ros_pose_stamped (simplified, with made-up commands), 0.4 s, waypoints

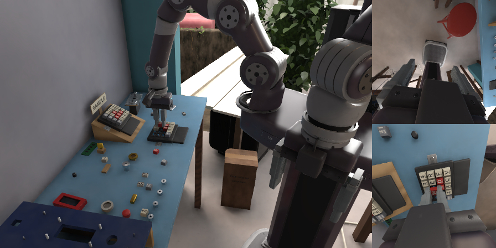R 139 -551 56, 0 1 -100, -54 84 1, 17. L 331 56 250, 0 0 -100, 0 -100 0, 94. Base. Camera 690 123 585, -61 -59 -53, -69 72 -1
right_pose: {position: {x: 0.1394, y: -0.5513, z: 0.0557}, orientation: {x: -0.282, y: 0.959, z: 0.003, w: 0.002}}
right_gripper: {position: 0.0170}
left_pose: {position: {x: 0.3314, y: 0.0556, z: 0.2501}, orientation: {x: -1.000, y: 0.000, z: 0.001, w: 0.001}}
left_gripper: {position: 0.0940}
base: {forward: 0.0000, left: 0.0000, turn_left: 0.000}

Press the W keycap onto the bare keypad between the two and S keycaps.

right_pose: {position: {x: 0.1400, y: -0.5510, z: 0.0520}, orientation: {x: -0.282, y: 0.960, z: 0.003, w: 0.002}}
right_gripper: {position: 0.0124}
left_pose: {position: {x: 0.3316, y: 0.0557, z: 0.2500}, orientation: {x: -1.000, y: 0.000, z: 0.001, w: 0.000}}
